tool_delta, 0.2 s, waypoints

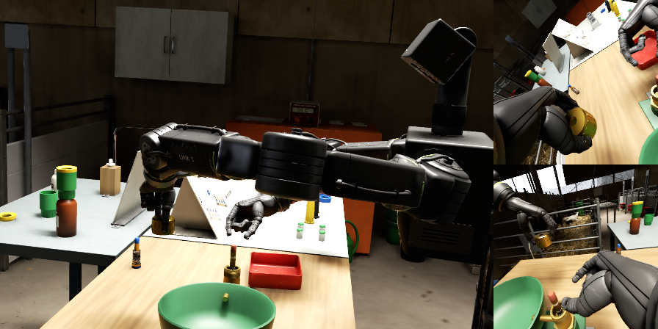R 5 370 1163, -28 63 -73, -93 0 36, 16, tips 13 20 104, 13 60 105, 5 37 63, -8 34 56, -18 33 50. L -149 333 1081, 0 100 1, 24 1 -97, 39, tips 13 -14 105, 20 -66 105, 5 -66 105, -8 -36 47, -18 -35 43. Base. Camera 1339, 1 18 98, 100 -6 0

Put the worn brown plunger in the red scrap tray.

R503493518502500499501t500500500i500500500m500501499r500500500l499500499 L500500499500500500484t501481496i499509499m500510498r500501500l501501501 B500500500
